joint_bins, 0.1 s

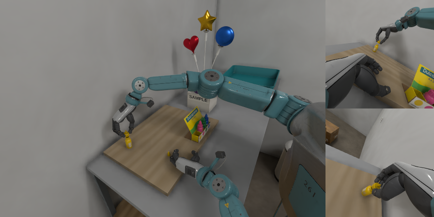R joints 123 34 -119 38 131 -57 -29, 734 -358 108, 0 -1 -100, 91 41 0, 16, tips 15 31 124, 24 61 125, 7 62 125. L joints 78 0 -86 92 7 -35 137, 489 -265 46, -13 -94 -33, -99 14 0, 52, tips 15 -13 124, 21 -80 126, 4 -80 126. Torso joints 175. Base. Camera 575 215 555, -2 -86 -51, -100 6 -7

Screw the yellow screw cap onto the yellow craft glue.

126 125 129 123 129 125 127 3 128 128 128 128 128 128 128 128 128 128 128 128 128 128 128 128 137 128 128 128 128 128 128 128 128 128 128 128 128 128
